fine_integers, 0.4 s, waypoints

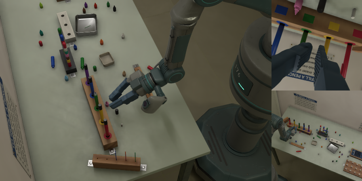R 679 17 100, 89 9 -45, -9 100 0, 11. Base. Camera 755 700 1217, -13 -54 -83, -97 24 -1
67863,1709,10020,-956,20341,617,1094,0,0,0

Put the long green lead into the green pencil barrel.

65200,15608,15016,-1032,21163,608,1094,7,-11,-2
